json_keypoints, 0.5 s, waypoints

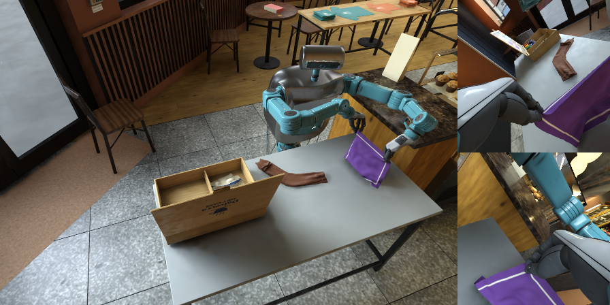R 396 126 218, 26 18 -95, -4 98 17, 0, tips 15 40 125, 20 51 126, 2 48 126. L 617 127 220, 0 0 -100, -10 100 0, 0, tips 13 -40 125, 23 -47 125, 3 -51 126. Base. Camera 1232 -857 1162, -68 22 -70, 32 95 -2
{"right": {"points": [365.2, 105.4, 332.1, 396.4, 116.6, 216.3, 395.6, 136.3, 219.7], "thumb": [14.7, 39.9, 124.8], "index": [19.9, 51.4, 125.9], "middle": [2.0, 47.6, 126.0]}, "left": {"points": [617.4, 127.0, 339.6, 616.3, 137.1, 219.6, 618.3, 117.2, 219.6], "thumb": [12.6, -40.3, 125.0], "index": [23.2, -46.9, 124.6], "middle": [3.0, -50.6, 125.6]}, "base": [0.0, 0.0, 0.000]}

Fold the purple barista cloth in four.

{"right": {"points": [364.1, 55.3, 290.2, 395.0, 66.3, 174.4, 394.2, 86.0, 177.7], "thumb": [17.3, 62.1, 115.7], "index": [19.4, 34.6, 118.7], "middle": [4.4, 39.6, 121.3]}, "left": {"points": [618.1, 77.2, 297.5, 617.7, 87.1, 177.5, 619.7, 67.2, 177.5], "thumb": [17.2, -63.6, 115.7], "index": [19.1, -33.8, 117.8], "middle": [4.2, -43.5, 122.2]}, "base": [0.0, -0.2, 0.000]}
